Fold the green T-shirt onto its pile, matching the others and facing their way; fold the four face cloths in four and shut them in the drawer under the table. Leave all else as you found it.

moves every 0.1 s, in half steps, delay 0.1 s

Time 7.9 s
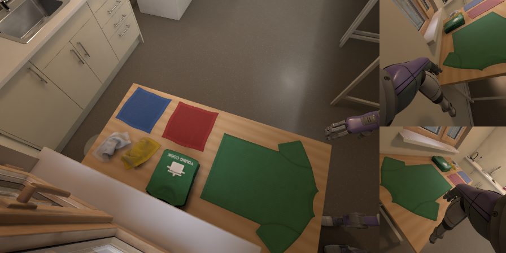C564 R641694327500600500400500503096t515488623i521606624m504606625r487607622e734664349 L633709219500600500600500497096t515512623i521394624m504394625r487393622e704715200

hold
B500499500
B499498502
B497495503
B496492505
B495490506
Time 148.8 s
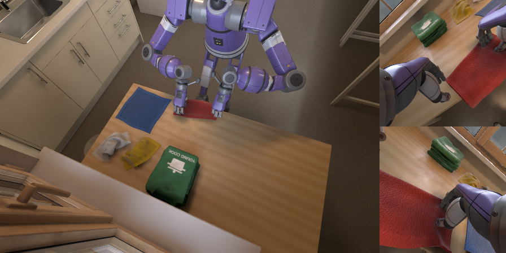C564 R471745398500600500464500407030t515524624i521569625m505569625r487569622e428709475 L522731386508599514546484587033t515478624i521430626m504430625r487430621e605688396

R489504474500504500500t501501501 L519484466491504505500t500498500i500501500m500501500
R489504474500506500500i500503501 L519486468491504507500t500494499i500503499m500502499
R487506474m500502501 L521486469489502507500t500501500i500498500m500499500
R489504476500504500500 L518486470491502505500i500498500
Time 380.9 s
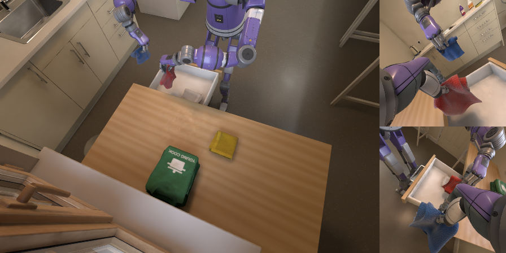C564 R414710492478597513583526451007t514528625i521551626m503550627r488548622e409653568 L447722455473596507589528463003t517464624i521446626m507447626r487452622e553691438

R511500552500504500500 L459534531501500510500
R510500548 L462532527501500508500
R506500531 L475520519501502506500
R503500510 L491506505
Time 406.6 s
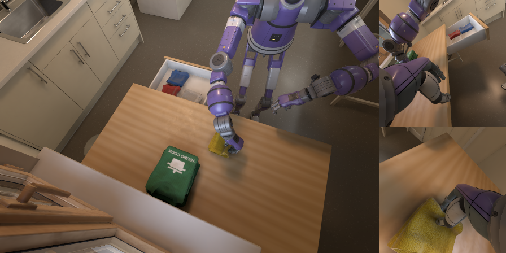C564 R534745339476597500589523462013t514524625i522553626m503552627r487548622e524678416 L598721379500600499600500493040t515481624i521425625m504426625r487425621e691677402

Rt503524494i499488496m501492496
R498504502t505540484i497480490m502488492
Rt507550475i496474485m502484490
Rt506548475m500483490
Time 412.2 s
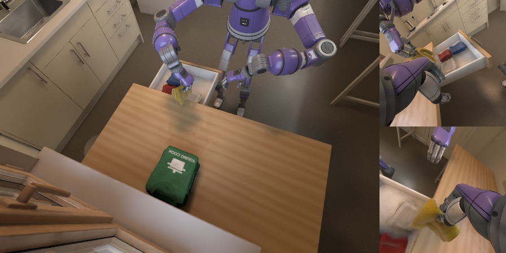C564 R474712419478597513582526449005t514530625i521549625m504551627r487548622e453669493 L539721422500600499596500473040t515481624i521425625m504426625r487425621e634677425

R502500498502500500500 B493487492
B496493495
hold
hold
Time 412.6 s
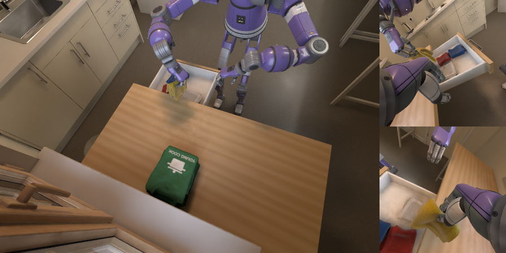C564 R469712424478597514581526448005t514530625i521549625m504551627r487548622e450669498 L535721425500600499596500471040t515481624i521425625m504426625r487425621e630677427

hold
hold
hold
R506504529501498504500
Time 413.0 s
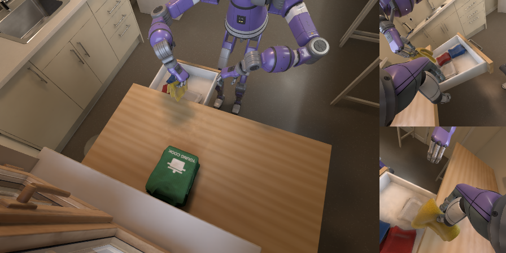C564 R470712423478597514581526448005t514530625i521549625m504551627r487548622e450669498 L535721425500600500596500471040t515481624i521425625m504426625r487425621e630677427

R514508557505494509500
R515510569505492509500
R515508569505492509500
R515510569507492509500
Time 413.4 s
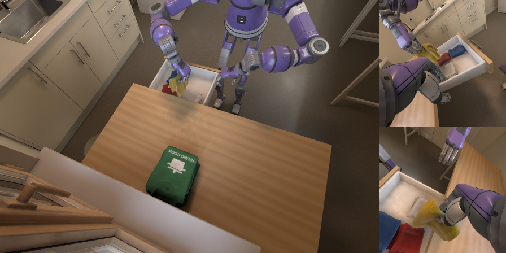C564 R473714436471594515582533453005t515530625i521549625m504551627r487548622e445670507 L535721425500600500596500471040t515481624i521425625m504426625r487425621e630677427

R515510567507494509500
R515510565507494507500
R515512567507492509500
R519528569508494513500
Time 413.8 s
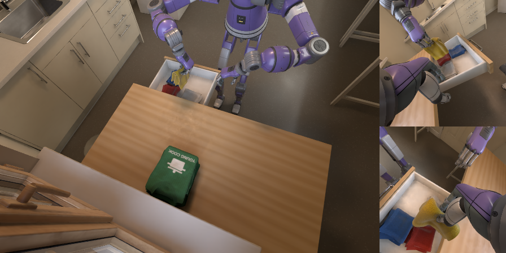C564 R475716451464592518582540459005t515530625i521549625m504551627r487547622e442670516 L535721425500600500596500471040t515481624i521425625m504426625r487425621e630677427

R522544572510496516500
R524554572510496517500
R521550568508496517500
R513528540507496511500
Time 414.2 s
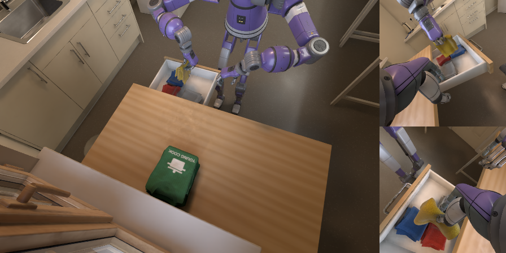C564 R480726466452585521577552464005t515529625i521549625m504550626r487547622e442672522 L535721425500600500596500471040t515481624i521425625m504426625r487425621e630677427

R506510515503498505500
hold
hold
hold
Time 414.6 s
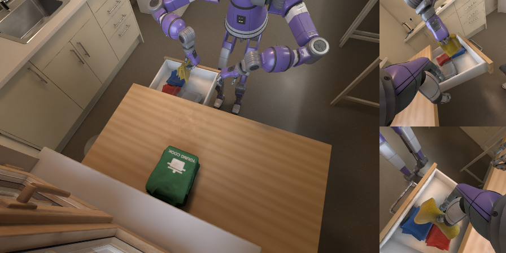C564 R480728468450584522577554466005t515529625i521549625m504550626r487547622e442673523 L535721425500600500596500471040t515481624i521425625m504426625r487425621e630677427

hold
hold
hold
hold
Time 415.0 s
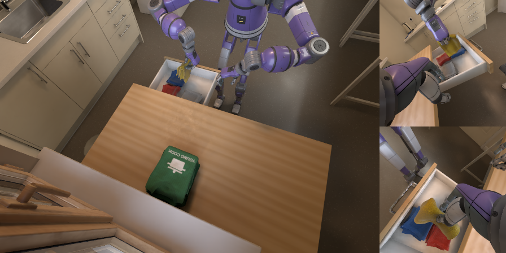C564 R480728468450584522577554466005t515529625i521549625m504550626r487547622e442673523 L535721425500600500596500471040t515481624i521425625m504426625r487425621e630677427

hold
hold
hold
hold
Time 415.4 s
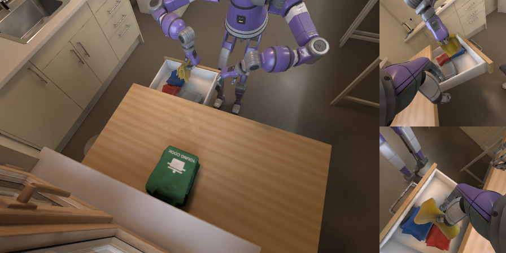C564 R480727468450584522577554466005t515529625i521549625m504550626r487547622e442673523 L535721425500600500596500471040t515481624i521425625m504426625r487425621e630677427

hold
hold
hold
R499520504
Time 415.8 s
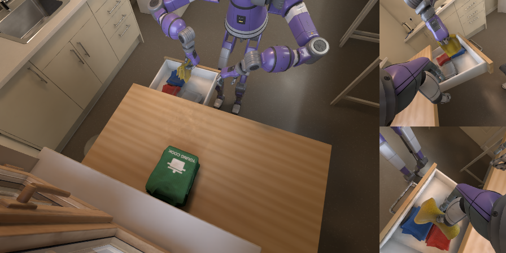C564 R480727468450584522577554466005t515529625i521549625m504550626r487547622e442673523 L535721425500600500596500471040t515481624i521425625m504426625r487425621e630677427

R501540506
R503546508e501510506
R503546508
R499552508
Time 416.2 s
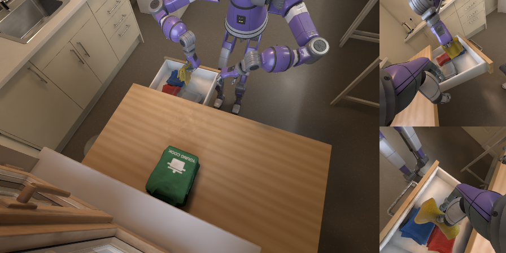C564 R481737470450584522577554466005t515529625i521549625m504550626r487547622e442676524 L535721425500600500596500471040t515481624i521425625m504426625r487425621e630677427

R497560510
R501556508
R508548501
R517544496498500498500
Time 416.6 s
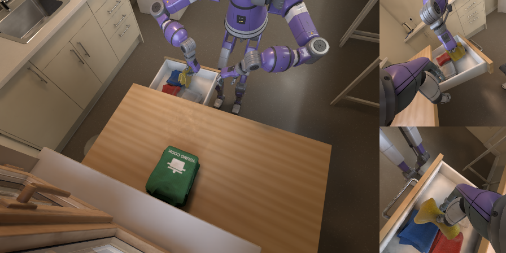C564 R481747471450584522577554466005t515529625i521549625m504550626r487547622e443679525 L535721425500600499596500471040t515481624i521425625m504426625r487425621e630677427

R523538493497500494500
R530534490495500489500
R534530489494500487500
R534532489494500487500
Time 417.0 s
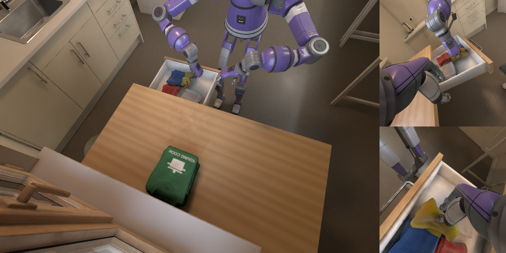C564 R486756470455587520580549464005t515530625i521549625m504550626r487547622e445684524 L535721425500600499596500471040t515481624i521425625m504426625r487425621e630677427

R536534487492500485500
R534536487492500483500e508516497
R532534486492500483500
R530532488490500483500
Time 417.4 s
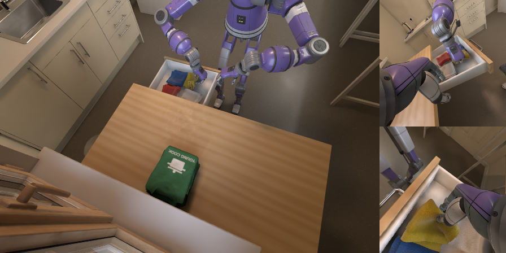C564 R495765466467593515585536462005t515530625i521549625m504551627r487547622e448689523 L535721425500600499596500471040t515481624i521425625m504426625r487425621e630677427

R526530489492500483500
R519528493494500487500
R515524492495500491500
R509514495497500495500
